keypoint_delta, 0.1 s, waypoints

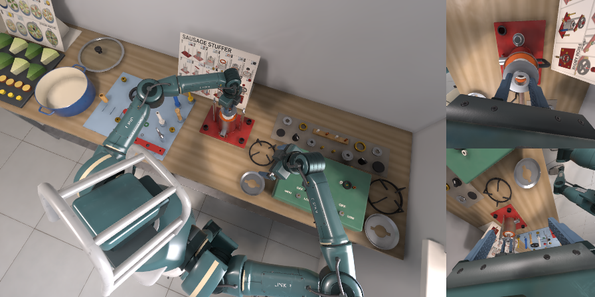R 189 755 241, -27 91 32, -61 10 -79, 110. L 43 885 540, 0 100 -1, 60 1 80, 35. Base. Camera 1081, 2 93 36, 100 -2 0

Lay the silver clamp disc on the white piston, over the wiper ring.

R500501501 L499506499481500474523501530 B500500500
